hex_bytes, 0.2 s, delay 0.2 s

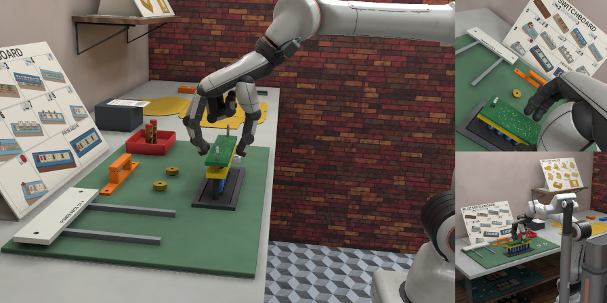R 1 269 883, -1 100 -2, -99 0 11, 54, tips 21 29 176, 34 104 178, 9 104 178, -14 61 82, -31 59 74. Base. Camera 368, 1 30 95, 100 -4 0

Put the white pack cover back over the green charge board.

8008008008008008008528008008008008008008008008008017D58358087E884E800800800
